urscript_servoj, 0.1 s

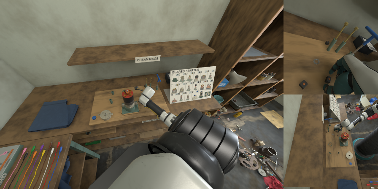R joints 0 29 90 -3 -68 72, 425 -489 37, 12 6 -99, 45 -89 0, 17, tips 15 24 125, 15 69 125, 6 43 69, -10 41 62, -21 39 56. Torso joints 424. Base. Head -44 49. Camera 49 -60 724, 47 -46 -75, -69 -72 0
servoj([-0.0063, 0.5093, 1.5671, -0.0534, -1.1784, 1.2632])
rq_move(210)
set_thumb([0.015, 0.024, 0.125])
set_index([0.015, 0.069, 0.125])
set_middle([0.006, 0.043, 0.069])
set_ring([-0.010, 0.041, 0.062])
set_little([-0.021, 0.039, 0.056])
set_torso([0.424])
set_base([0.000, 0.000, 0.0000])
set_head([-0.7681, 0.8470])

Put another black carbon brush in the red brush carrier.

servoj([-0.0622, 0.5875, 1.5984, 0.1017, -1.0479, 1.0771])
rq_move(213)
set_thumb([0.015, 0.025, 0.125])
set_index([0.015, 0.069, 0.126])
set_middle([0.006, 0.043, 0.072])
set_ring([-0.010, 0.041, 0.064])
set_little([-0.021, 0.039, 0.059])
set_base([0.000, 0.000, -0.0001])
set_head([-0.7662, 0.8473])
